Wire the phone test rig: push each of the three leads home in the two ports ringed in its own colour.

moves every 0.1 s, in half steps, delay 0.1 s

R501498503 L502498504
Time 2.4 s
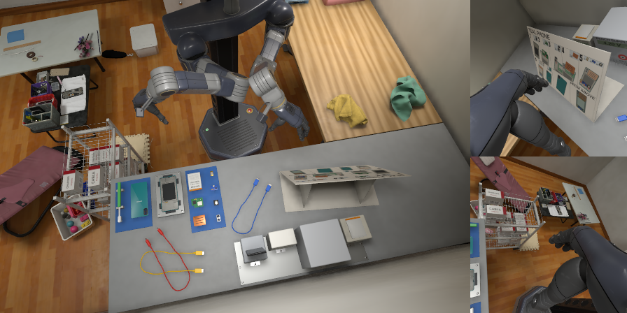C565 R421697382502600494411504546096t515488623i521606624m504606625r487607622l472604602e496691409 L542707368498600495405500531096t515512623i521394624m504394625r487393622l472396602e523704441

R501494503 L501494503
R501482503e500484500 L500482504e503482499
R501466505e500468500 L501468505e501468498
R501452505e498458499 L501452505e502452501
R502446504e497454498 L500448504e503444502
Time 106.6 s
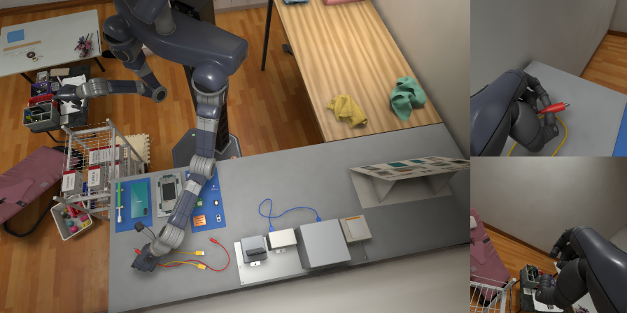C565 R306743427450587503414450507017t517525606i517569608m507543574r490540566l479539560e394766465 L404767270457588522546500589001t517466606i519444608m506455563r490457556l478458551e462744352

L528450463501464503500
L531456467500466504500
L533460471500466504500
L534464473500464504500
L536466474500464504500
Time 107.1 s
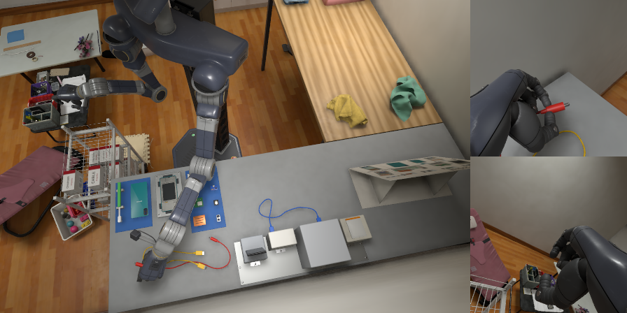C565 R306743427450586503414450507017t517525606i517569608m507543574r490540566l479539560e394766465 L412754259449586507514500599001t517466606i519444608m506455563r490457556l478458551e463742350

L536468474500464504500
L536466474500464504500
L534466478499466506500
L533464479499470506500
L535458483499476506500
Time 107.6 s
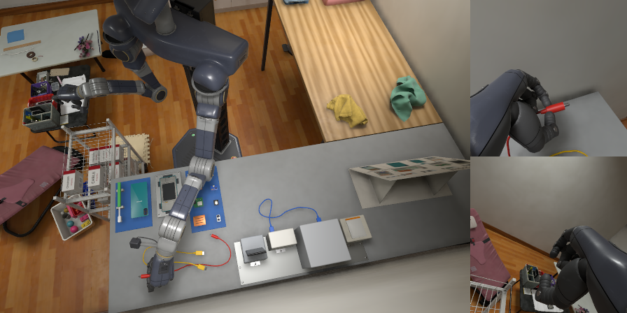C565 R306743427450586503414450507017t517525606i517569608m507543574r490540566l479539560e394766465 L422745251445583489481500598001t517466606i519444608m506455563r490457556l478458551e462741349

L536450489499480506500
L537444496498486508500
L538440501498492508500
L539434504497498510500
L537432508497500510500
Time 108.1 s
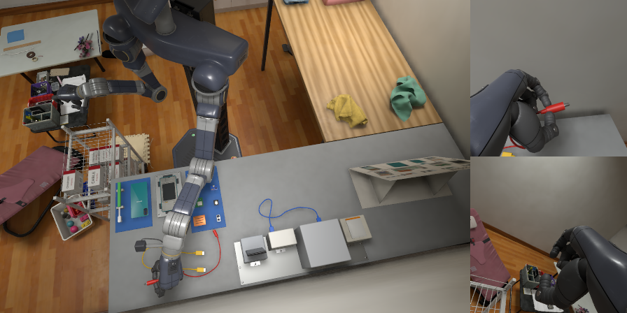C565 R306743427450586503414450507017t517525606i517569608m507543574r490540566l479539560e394766465 L431731247442579478464500593001t517466606i519444608m506455563r490457556l478458551e463738346

L537436508497500510500
L534438506495500509500
L529448505496500507500
L522458506499500506500
L516470504500500504500
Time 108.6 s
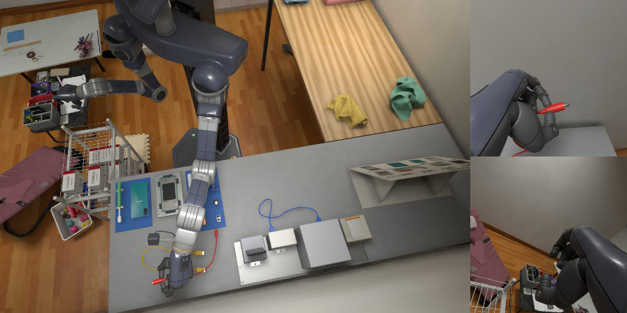C565 R306743427450586503414450507017t517525606i517569608m507543574r490540566l479539560e394766465 L440715248436573475464500593001t517466606i519444608m506455563r490457556l478458551e466732342

L510480503498500503500
hold
L501496503
hold
hold
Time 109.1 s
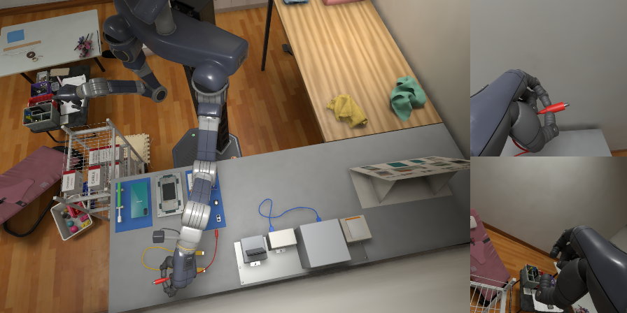C565 R306743427450586503414450507017t517525606i517569608m507543574r490540566l479539560e394766465 L443710248434571475464500593001t517466606i519444608m506455563r490457556l478458551e466731341

hold
hold
L500498504
hold
hold
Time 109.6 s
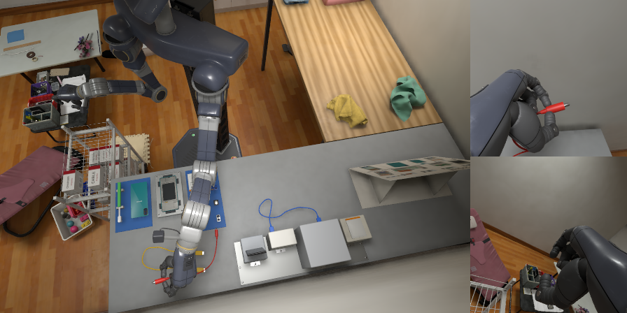C565 R306743427450586503414450507017t517525606i517569608m507543574r490540566l479539560e394766465 L443710248434571475464500593001t517466606i519444608m506455563r490457556l478458551e466731341

hold
L502490504499502502500
L507478504498502503500
L513462505497500505500
L517448507498502508500
L521434507496504511500
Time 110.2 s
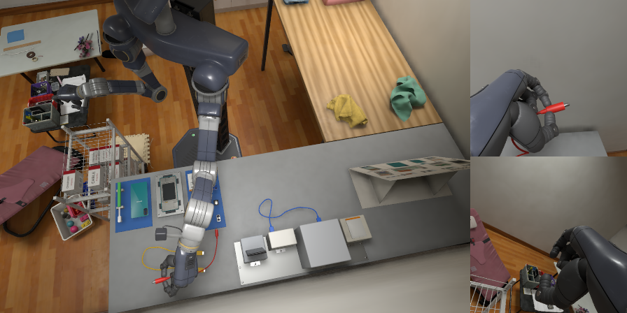C565 R306743427450586503414450507017t517525606i517569608m507543574r490540566l479539560e394766465 L444705249432568474465500594001t517466606i519444608m506455563r490457556l478458551e467729340

L524424507495502513500
L527422509497502514500e518460480
L528422511495504513500
R501500503 L533424514494504515500
L538426517496504516500
